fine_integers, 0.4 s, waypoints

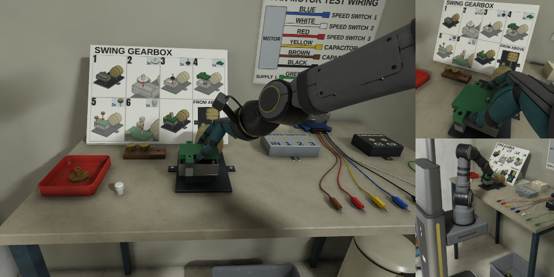R 425 295 936, 1 62 -78, 100 -4 -1, 31, tips 13 14 104, 13 77 106, 5 38 53. Base. Camera -33 319 1179, 90 -8 -42, -7 -100 4
42469,29499,93582,-18758,-17910,-6406,3102,1270,1356,10430,1313,7664,10569,515,3772,5302,0,0,0

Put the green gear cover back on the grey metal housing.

42458,29522,92849,-18726,-17672,-6136,1562,1373,2915,10145,1378,6068,10582,514,3723,5367,0,3,0
